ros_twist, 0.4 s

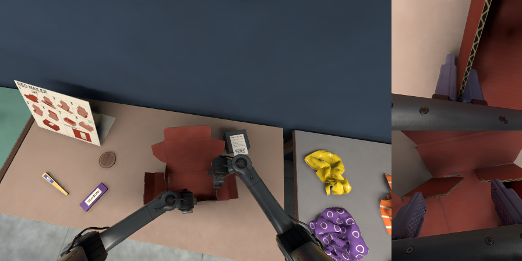R 324 -96 98, -4 0 -100, -100 -8 4, 90. L 199 41 15, -5 -1 -100, 100 7 -5, 9. Base. Head 0 69. Camera 216 0 997, 36 0 -93, 0 -100 0

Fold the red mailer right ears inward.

right_twist: {linear: {x: -0.056, y: 0.009, z: -0.024}, angular: {x: 0.02, y: -0.11, z: 0.20}}
right_gripper: {position: 0.090}
left_twist: {linear: {x: 0.000, y: 0.000, z: 0.000}, angular: {x: 0.00, y: 0.00, z: 0.00}}
left_gripper: {position: 0.009}
cmd_vel: {linear: {x: 0.000, y: 0.000}, angular: {z: 0.000}}
head: {pan: 0.00, tilt: 0.00}
